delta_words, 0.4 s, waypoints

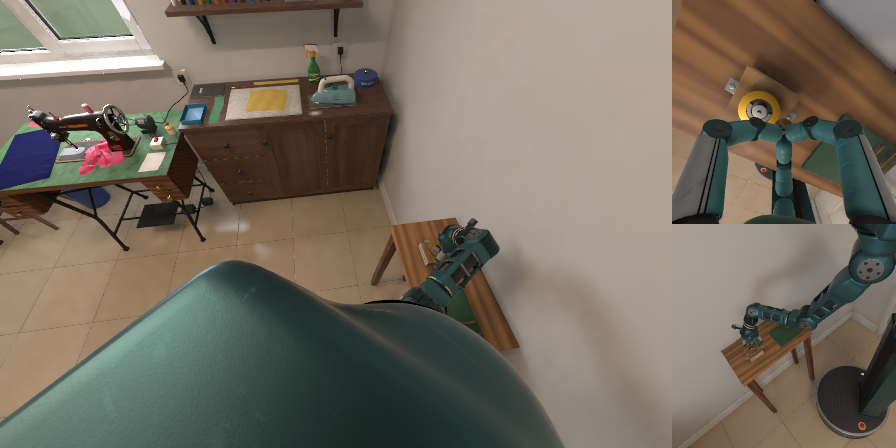R 403 762 336, 14 99 2, 17 0 -98, 6, tips 0 -11 136, 10 6 137, -10 6 137. Base. Camera 847, 0 85 52, 100 0 0

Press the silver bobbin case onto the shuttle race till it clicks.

R left 11 down 18 away 34 tipright 2 close 6t500506496i491495494m509495494 B500500500
